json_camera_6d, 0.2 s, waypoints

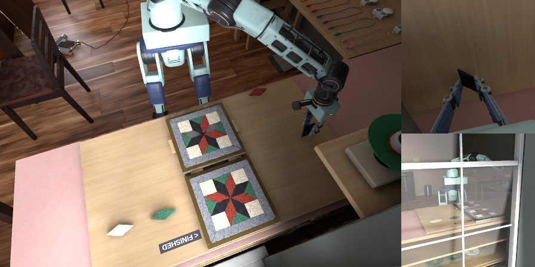R 413 -25 919, 16 47 87, -36 -79 50, 33. Base. Camera 870, -4 -51 -86
{"arm": {"position": [0.413, -0.025, 0.919], "rotation": [-0.921, 0.387, -0.044, -0.356, -0.791, 0.497], "gripper": 0.033}, "base": [0.000, 0.000, 0.000]}

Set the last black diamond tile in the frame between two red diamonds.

{"arm": {"position": [0.316, -0.035, 0.919], "rotation": [-0.928, 0.371, -0.040, -0.341, -0.800, 0.493], "gripper": 0.026}, "base": [0.000, 0.000, 0.000]}
